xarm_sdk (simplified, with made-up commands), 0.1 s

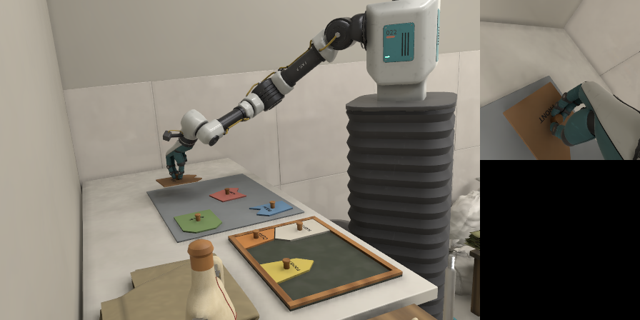R 276 -721 82, 0 -1 -100, -28 -96 1, 7, tips 15 33 124, 24 57 125, 6 55 125, -10 41 61, -22 41 55. Base. Camera 1411 165 483, -85 -47 -25, -46 88 -8
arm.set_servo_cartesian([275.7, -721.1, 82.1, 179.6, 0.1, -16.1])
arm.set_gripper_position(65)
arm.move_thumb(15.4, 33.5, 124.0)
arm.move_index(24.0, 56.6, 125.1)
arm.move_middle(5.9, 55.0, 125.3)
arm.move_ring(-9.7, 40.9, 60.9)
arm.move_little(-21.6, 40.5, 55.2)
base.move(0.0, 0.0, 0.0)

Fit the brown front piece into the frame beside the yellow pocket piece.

arm.set_servo_cartesian([293.3, -679.6, 88.9, 180.1, 0.1, -5.6])
arm.set_gripper_position(0)
arm.move_thumb(14.4, 38.4, 123.0)
arm.move_index(23.4, 55.5, 125.2)
arm.move_middle(5.9, 52.0, 123.3)
arm.move_ring(-9.7, 41.9, 59.9)
arm.move_little(-20.6, 40.5, 54.2)
base.move(0.1, 0.0, 0.0)
